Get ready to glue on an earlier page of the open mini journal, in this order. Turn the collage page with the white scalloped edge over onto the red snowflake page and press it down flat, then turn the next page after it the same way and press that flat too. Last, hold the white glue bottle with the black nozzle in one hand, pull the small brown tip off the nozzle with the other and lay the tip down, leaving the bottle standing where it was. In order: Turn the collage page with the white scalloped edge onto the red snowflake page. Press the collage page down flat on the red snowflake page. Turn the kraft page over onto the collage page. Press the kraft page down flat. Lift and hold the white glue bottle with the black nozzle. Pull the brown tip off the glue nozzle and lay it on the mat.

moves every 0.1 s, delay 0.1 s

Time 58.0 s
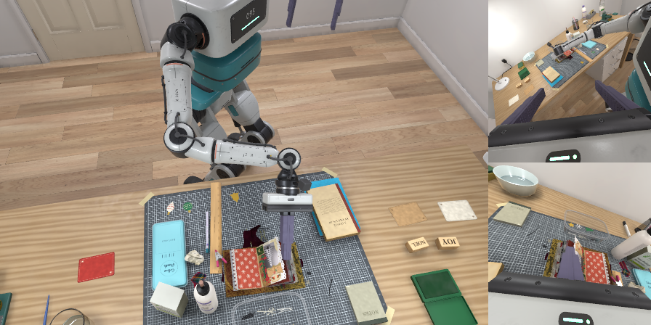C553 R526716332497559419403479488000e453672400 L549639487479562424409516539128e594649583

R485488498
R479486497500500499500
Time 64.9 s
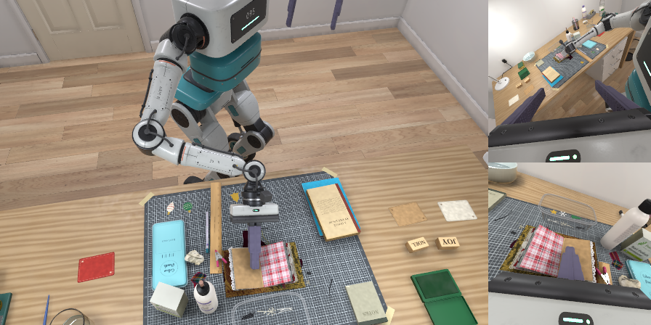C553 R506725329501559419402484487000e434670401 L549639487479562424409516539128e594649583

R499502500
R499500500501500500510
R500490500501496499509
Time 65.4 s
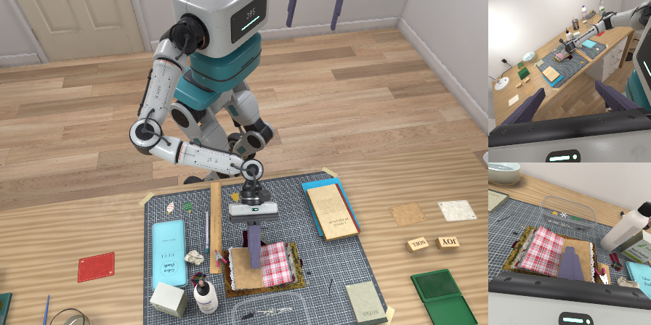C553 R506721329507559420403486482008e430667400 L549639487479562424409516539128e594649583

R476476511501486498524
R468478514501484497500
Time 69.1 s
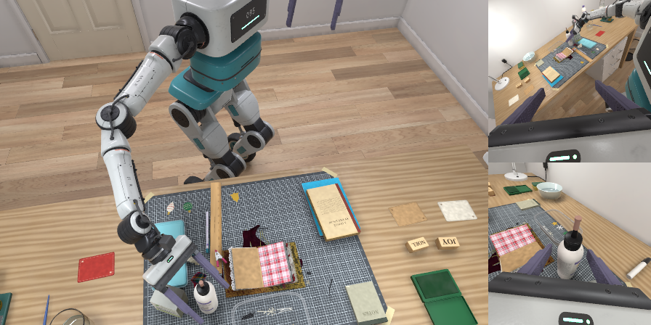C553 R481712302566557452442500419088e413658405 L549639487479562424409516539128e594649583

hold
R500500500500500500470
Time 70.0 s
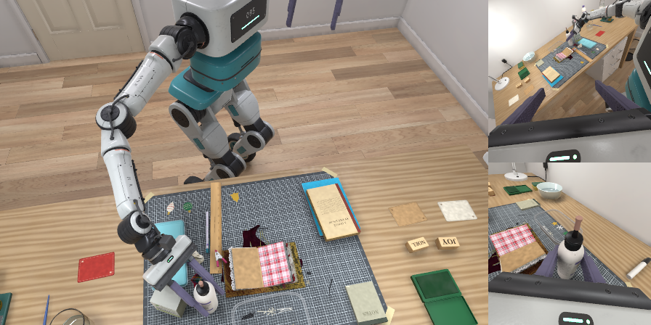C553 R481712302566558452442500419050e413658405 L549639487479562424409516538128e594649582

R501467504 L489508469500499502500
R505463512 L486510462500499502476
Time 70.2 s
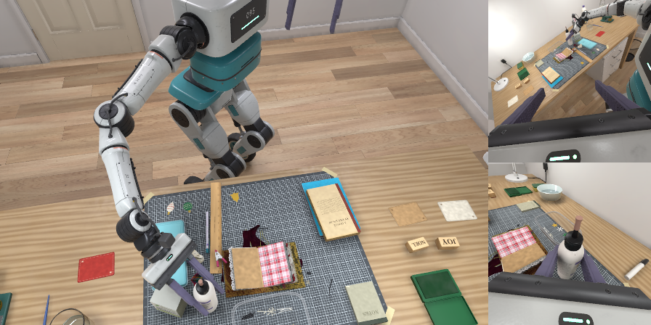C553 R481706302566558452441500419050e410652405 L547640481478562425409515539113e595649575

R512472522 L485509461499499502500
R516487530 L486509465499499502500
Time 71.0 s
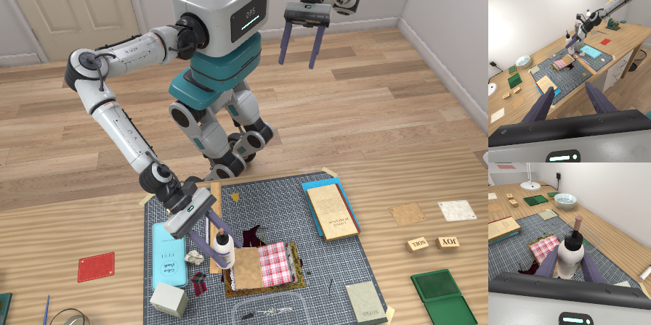C553 R494697332566557451441500419050e405618412 L534649447476561424407509536069e590650544

R522499547 L483512455499499503489
R522499547 L483511455499499502500
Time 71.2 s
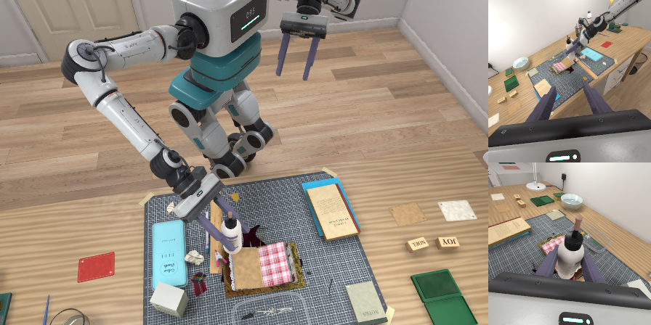C553 R499697342566557452441500419050e406614413 L531652437475560424407506535058e587651536

R522499547 L484511455499498502489
R522500547 L484511454499498503500
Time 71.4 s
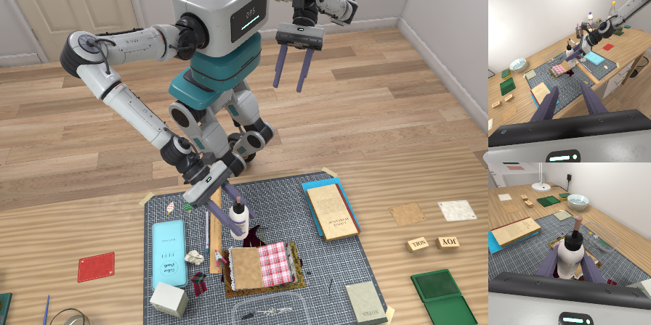C553 R503697352566557452441500419050e408610414 L527655427475559424406505535047e583651529

R523500547 L484512455499499503490
R523500547 L485514458499499503500
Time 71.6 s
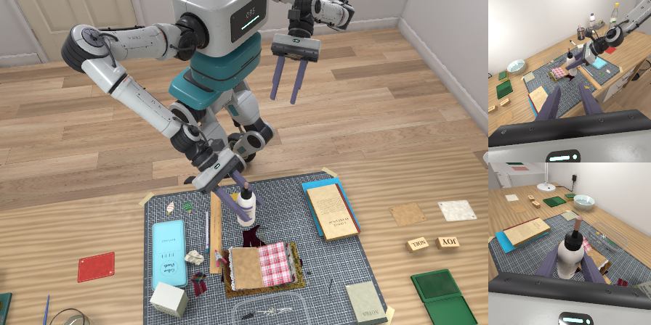C553 R508697362566557452441500419050e412607413 L523657417474559423406503534036e578652522

R522500547 L487515461499498502496
R521499546e514503491 L490513469499499502500
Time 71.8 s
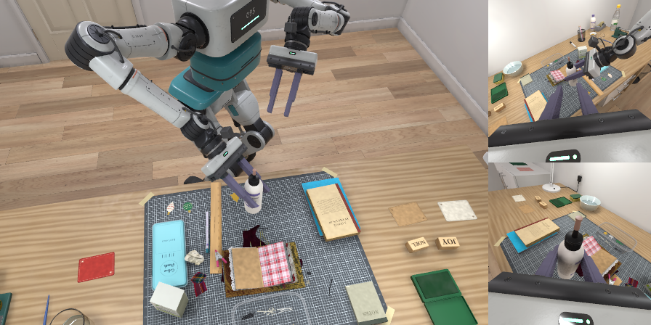C553 R513697373566557452441500419050e416606411 L520661408474558423406501533032e573653517

R519499543e514508489 L493509479
R515500534e514508490 L497505490
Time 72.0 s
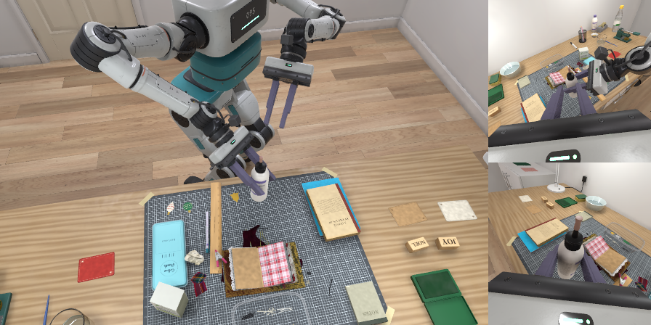C553 R517697383566558452441500419050e419607409 L518663402473558423406500533032e570653514

R511500523
R506499512 L500500499
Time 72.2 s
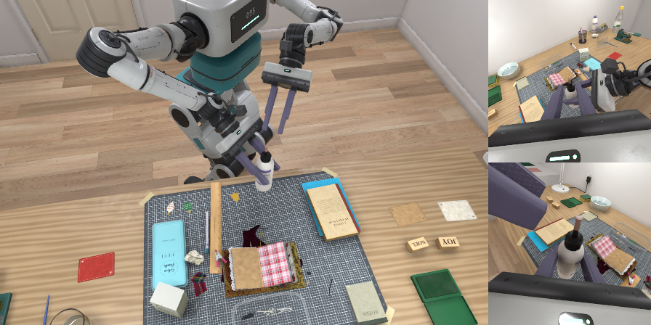C553 R520697389566558452441500419050e422609407 L517664400473558423405500533032e569654513

R502499504
hold
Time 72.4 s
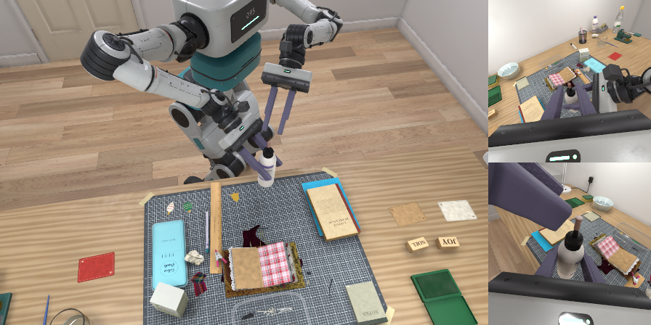C553 R521697391566558452441500419050e422609407 L517664400473557423405500533032e569654513

hold
L498505493
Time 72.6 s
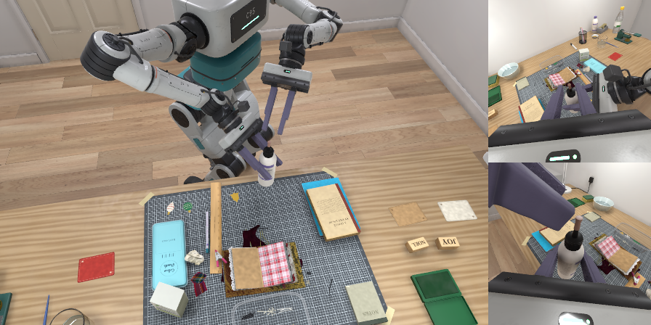C553 R521697391566557452442500419050e422609407 L517664400473557423405500533032e569654513

L495510486
R500500500 L493512483
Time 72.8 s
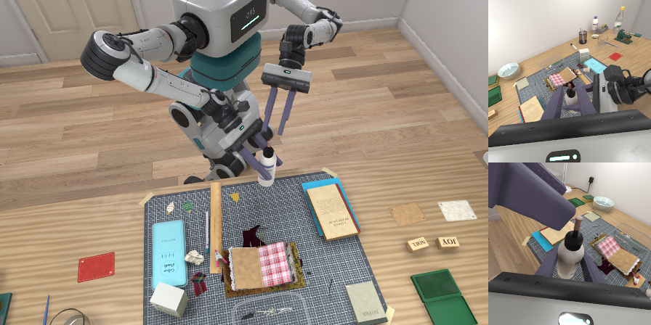C553 R521697391566557452442500419050e422609407 L517666398473557423405500533032e567654512

L494510486
L497506492
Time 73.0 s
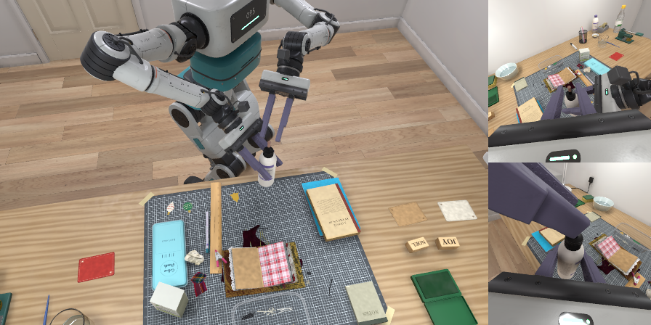C553 R521697391566557452442500419050e422609407 L515668395473558423405500533032e565655510

L500503498
L500501500
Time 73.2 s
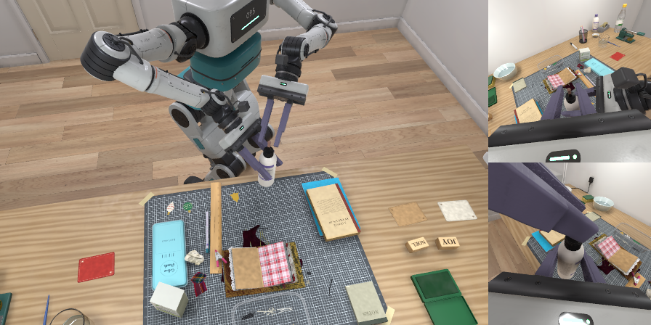C553 R521697391566557452442500419050e422609407 L515669393473557423405500533032e564655509

hold
hold
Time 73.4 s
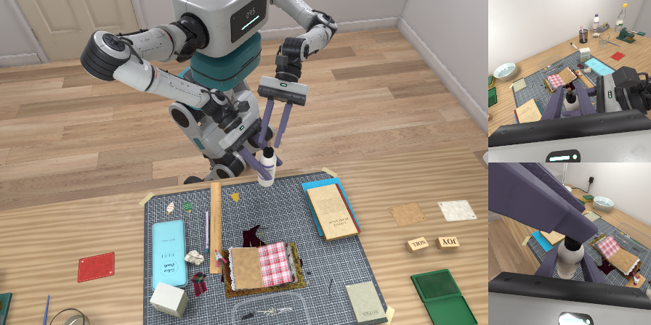C553 R521697391567557452442500419050e422609407 L515669393473557422405500533032e564655509

L500500500500499500468
hold
L499500501500500500500
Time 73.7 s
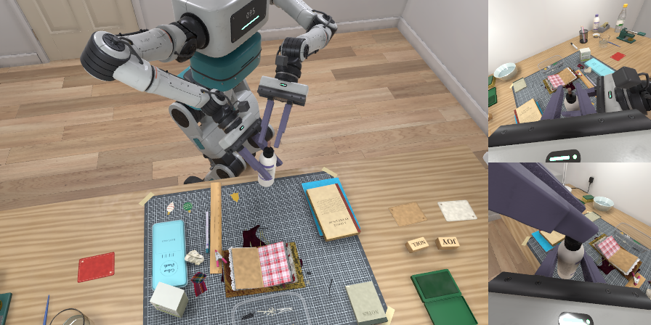C553 R521697391567557452442500419050e422609407 L515670393474557422405500532032e564655509

hold
L500500500
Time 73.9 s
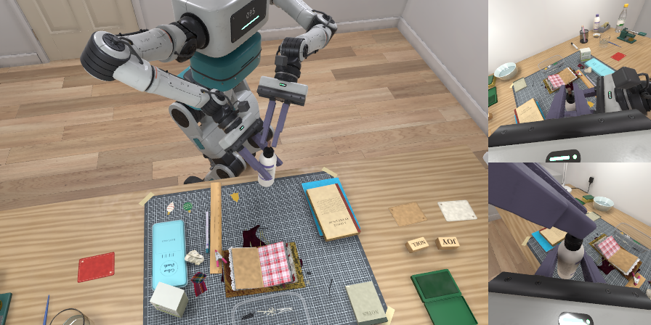C553 R521697391567557452442500419050e422609407 L515669393474557422405500532008e564655509

hold
L500499500
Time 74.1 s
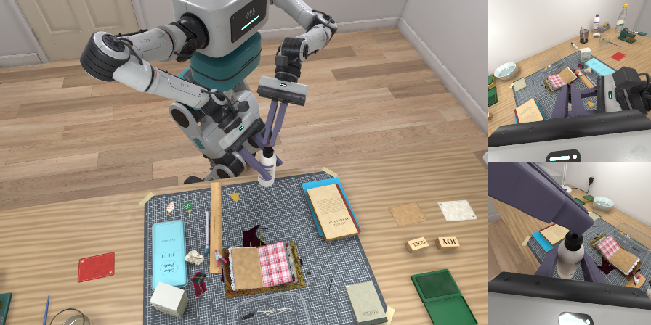C553 R521697391567557452442500419050e422609407 L515670393474557422405500532008e564655509

L499497500
L499494500
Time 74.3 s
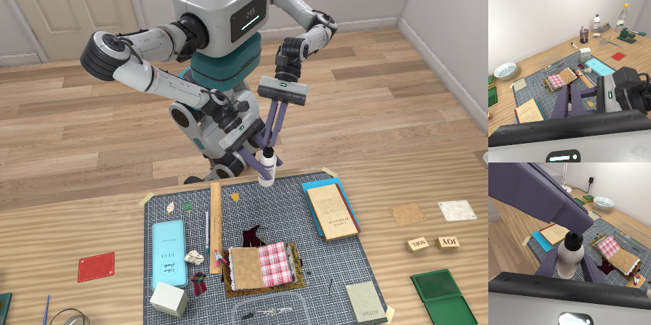C553 R521697391567557452442500419050e422609407 L515669393474558422405500532008e564655509

L499490500
L500488501
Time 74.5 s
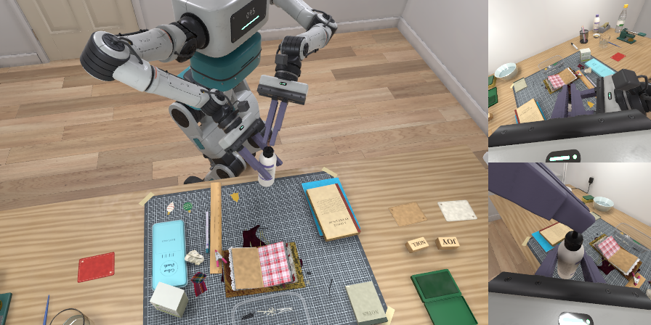C553 R521697391567557452442500419050e422609407 L515667393474557422405500532008e564654509

L501486500
L500484500
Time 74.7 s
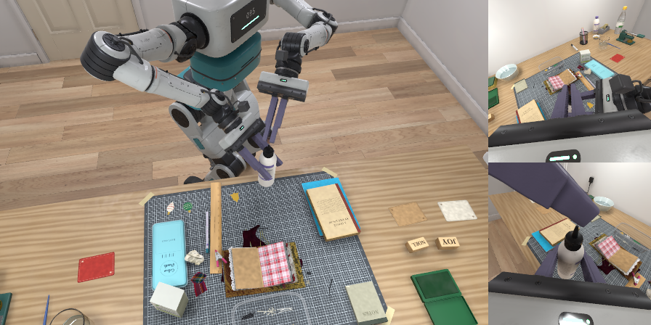C553 R521697391566557452442500419050e422609407 L515664393474557422405500532008e564652509

L500489500
hold
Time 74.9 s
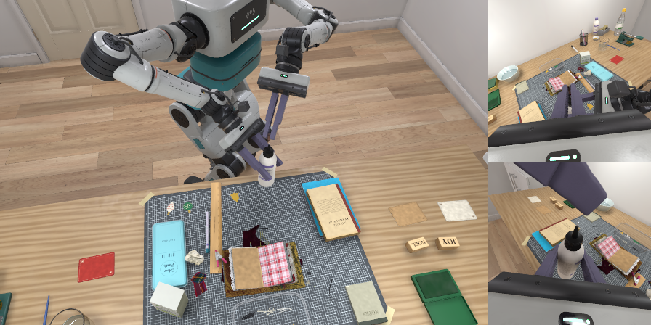C553 R521697391567557452442500419050e422609407 L515661393474557422405500532008e564650508

hold
hold
R497499492 L503513500500498500500
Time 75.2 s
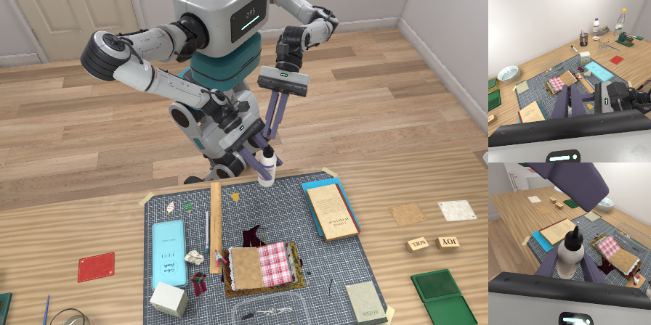C553 R521697391566557452442500419050e422609407 L515661393474557422405500532008e564650508

R492499483 L506527500500496500500
R487499471 L509538499500494500500
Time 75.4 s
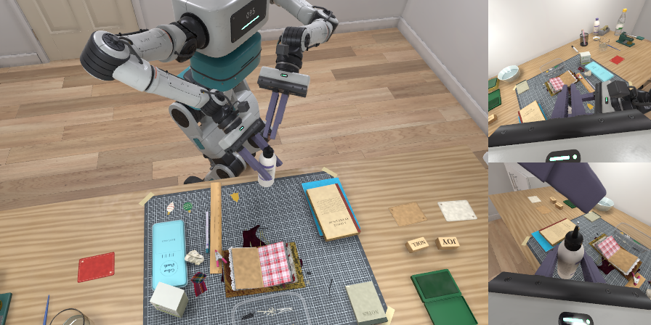C553 R520697389567557452442500419050e420608408 L516665393476557422405500530008e565653509

R482499462 L510545499500492500500
R479500456 L511549499500491500500
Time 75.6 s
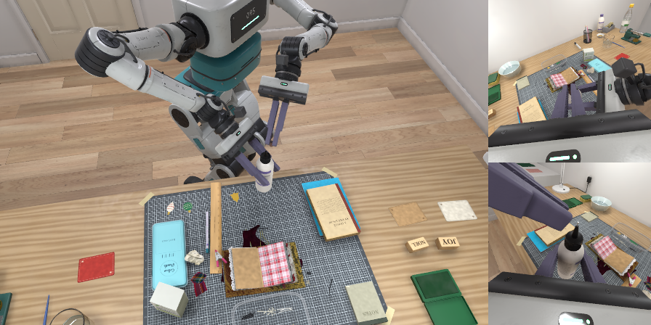C553 R517697382567557453442500419050e416607411 L518674393479557421403500525008e565659511

R478500453499501500500 L511550500500491500500
R478500453 L511551500500492500500
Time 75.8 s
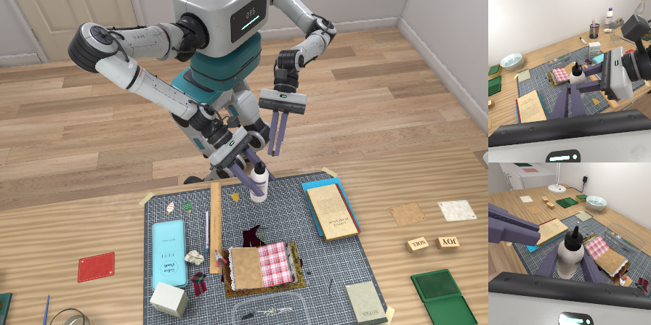C553 R513697372567557453442500419050e412608413 L520685393485557420402500518008e564665512

R478499453 L511550500500492500500
R478499453 L512550500500491500500
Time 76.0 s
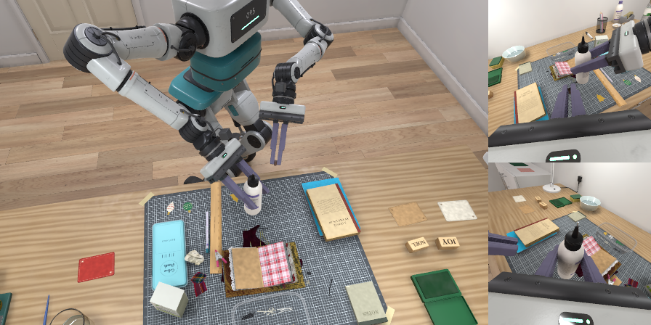C553 R508697362567557452442500419050e409610413 L523696393490557419401500513008e563671514

R478499454 L511550500500491500500
R478500453 L508548500500492500500
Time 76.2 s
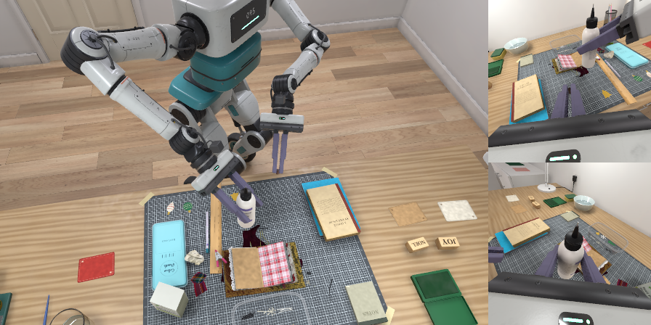C553 R503697351567557452442500419050e406613413 L525707393495557418400500506008e561677516

R478499453 L506545500500492500500
R478499453 L503535500500494500500
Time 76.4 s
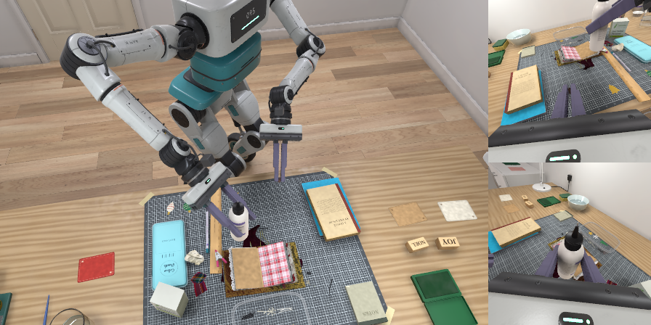C553 R498697341567557452442500419050e405617412 L527718393500557418400500500008e557682517

R478499453 L501524500500496499500
R479499453 L501513500
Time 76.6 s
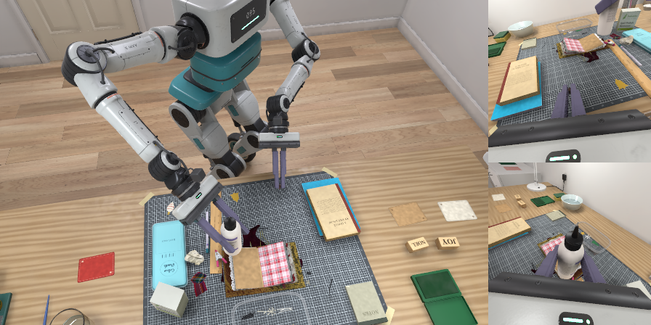C553 R494697331567557452442500419050e405623411 L527724393503557418400500496008e554685517

R480499454 L500506500500499500500
R481500459
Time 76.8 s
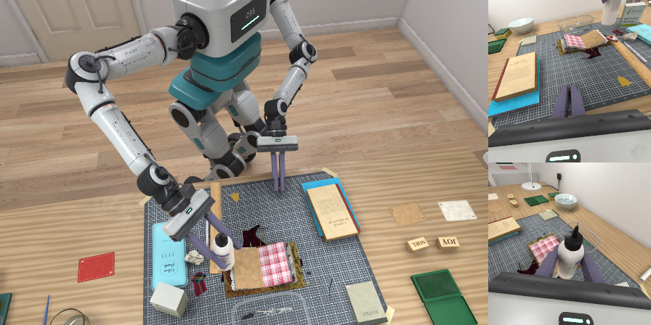C553 R489697320567557453442500419050e406628408 L527727393505557418400500495008e554686517

R483500463 L500500500
R485505467
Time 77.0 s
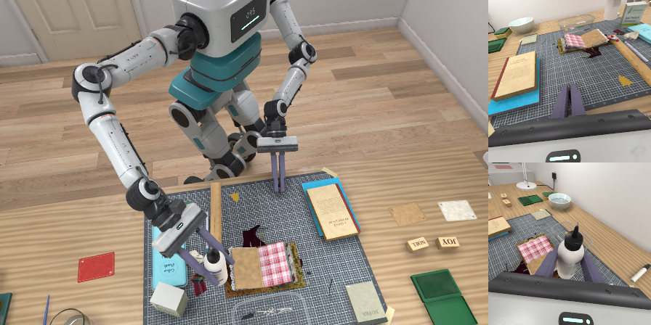C553 R485697312567557453442500419050e407635406 L527727393505557418400500494008e553686517

R486520474
R491531482
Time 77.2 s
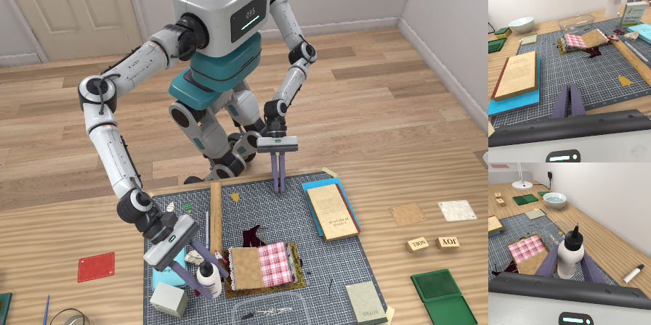C553 R482699306566558452442500419050e409648405 L528727393505557418400500494008e553686517

R498531491
R501523498
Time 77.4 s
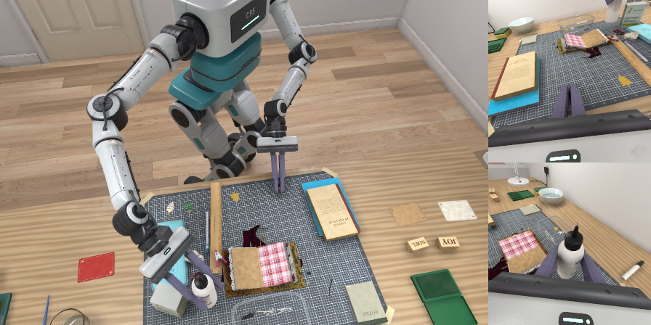C553 R480707302567557452442501419050e412657405 L527727392505557418400500494008e553686517

R501512500
R500504500
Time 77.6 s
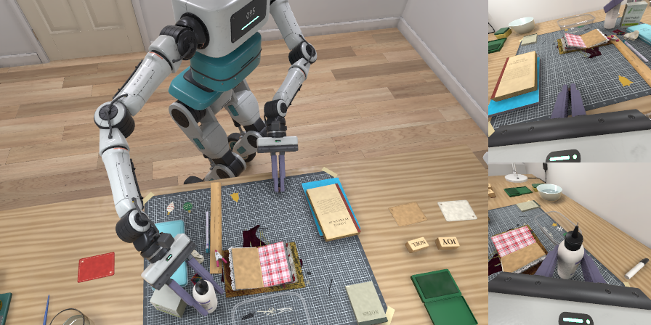C553 R480712302567557452441500419050e413659405 L527727393505557418400500494008e553686517

hold
hold
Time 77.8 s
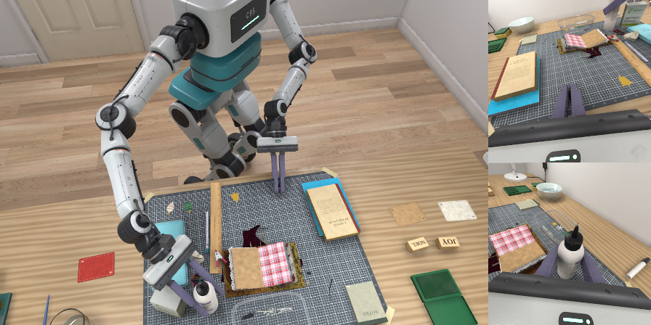C553 R480712302566557452441500419050e413659405 L528727393505557418400500494008e553686517

R500501500501500500539 L500500500500500500524
hold
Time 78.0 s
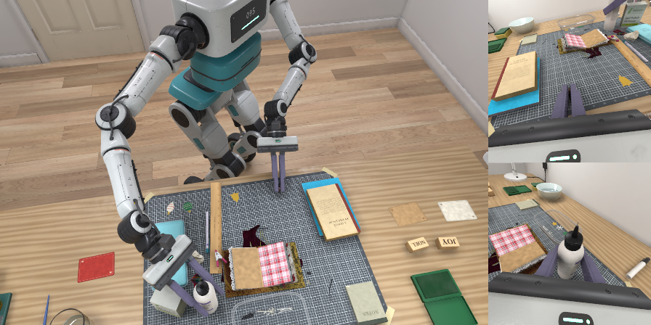C553 R480712302566557452441500419050e413659405 L528727393505557418400500494008e553686517

hold
hold
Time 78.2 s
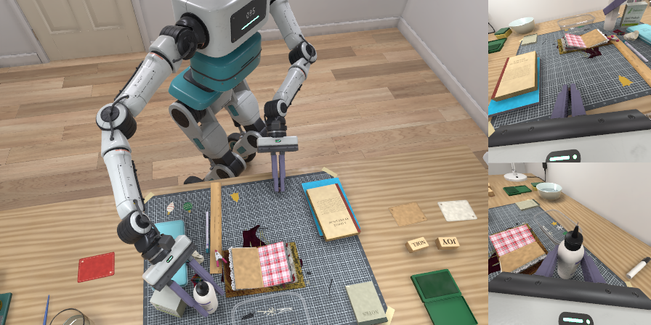C553 R480712302566557452441500419050e413659405 L528727393505557418400500494009e553686517

hold
hold
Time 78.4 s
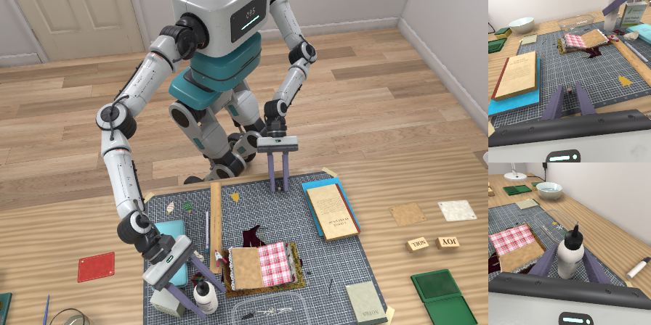C553 R480712302566557452441500419086e413659405 L528727393505557418400500494032e553686517

hold
hold
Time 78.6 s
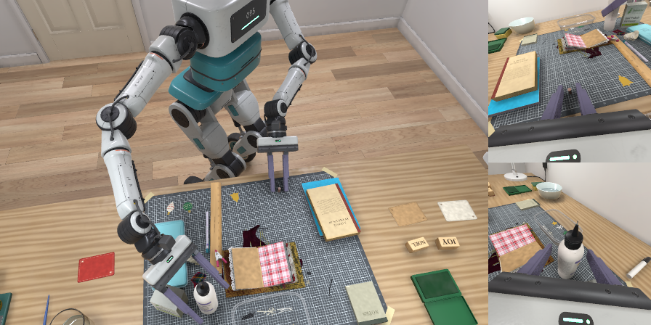C553 R480712302566557452441500419089e413659405 L528727393505557418400500494032e553686517

R497497502 L500497502
R490489506e487477503 L500489507
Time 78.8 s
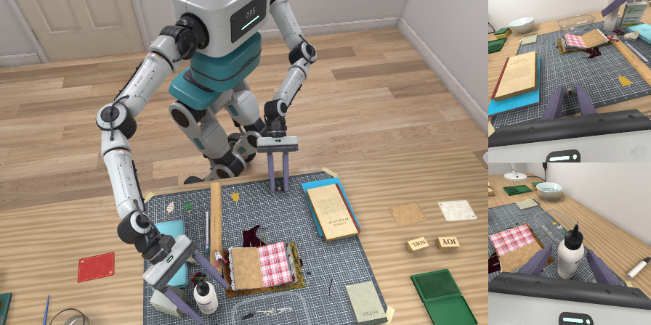C553 R480712303566557452441500419089e412658405 L527727393505557418400500494032e554686517

R486483509e484460503 L500483510
R489484510499499500500e491452499 L499483509
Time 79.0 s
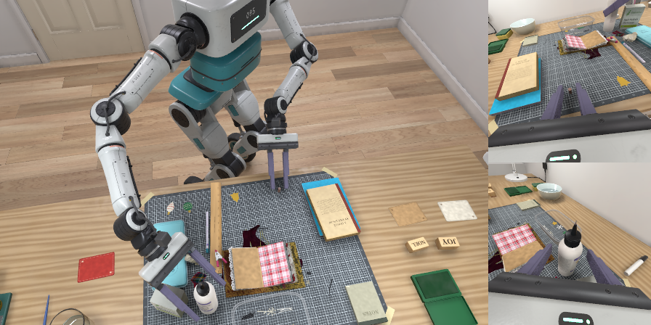C553 R477708304566557452441500419089e408650406 L528723395505557418400500494032e556686519

R493489509500499500500e501453498 L499486507
R491488506e504460499 L500487507
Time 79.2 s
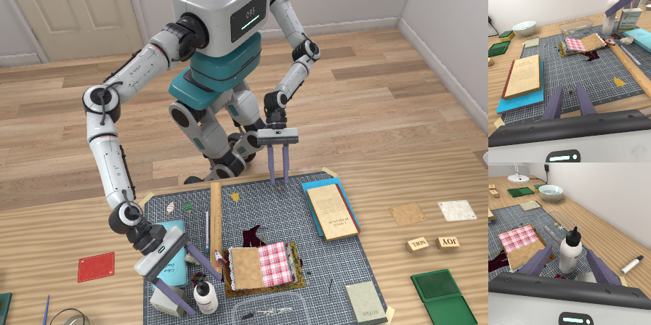C553 R475706306567557452442500419089e408640405 L527720397505557418400500494032e558685519

R490488507e502468503 L499487507
R490487507e499475505 L499487507
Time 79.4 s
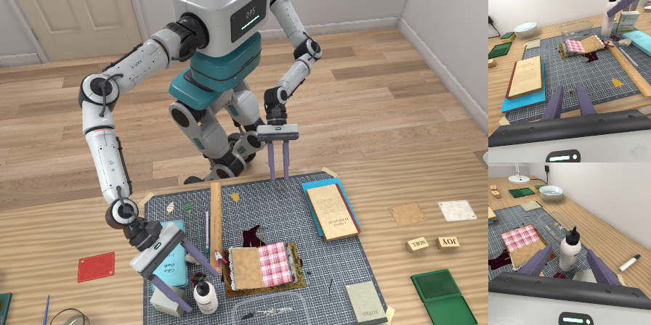C553 R473703308566557452442500419089e409632405 L527717398505557418400500495032e559684520

R486483511e494476508 L500482510
R480476515 L500474514
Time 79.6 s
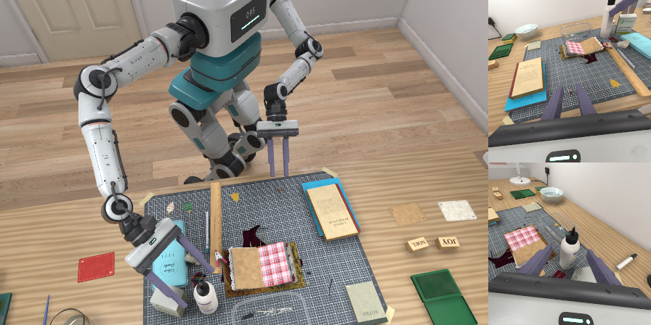C553 R470700310567557452442500419089e408627407 L527713400505557418400500494032e561684521

R480476514 L499474514
R484484511 L499481510
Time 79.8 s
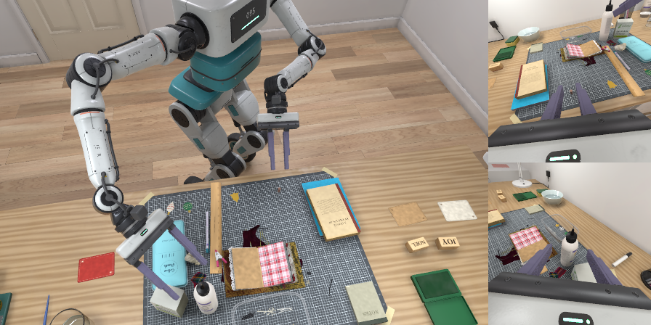C553 R465694313567557452441500419089e406621411 L527707404505557418400500494032e563682522

R492493506 L500490505
R497497502
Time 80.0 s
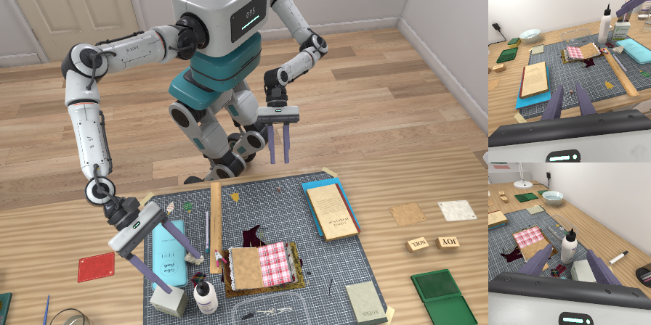C553 R463692315567557452442500419089e405619412 L527705405505557418400500494032e564682522

hold
hold
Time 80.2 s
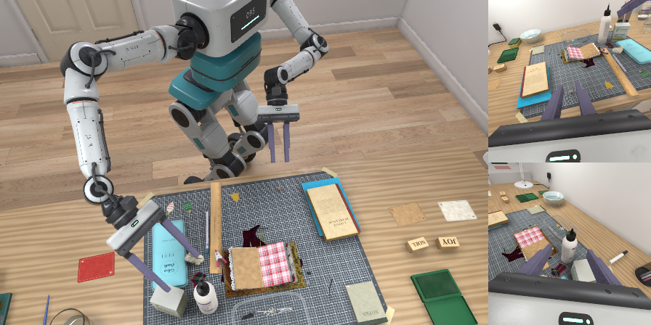C553 R463692315567557452442500419089e405618412 L527705405505557418400500494032e564681522

hold
hold
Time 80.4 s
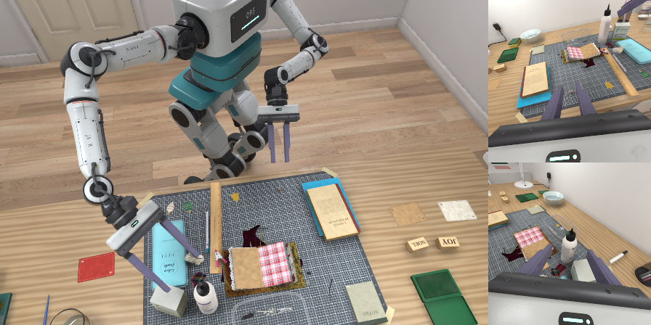C553 R463692315567557452442500419089e405618412 L527705405505557418400500494032e564681522

hold
hold
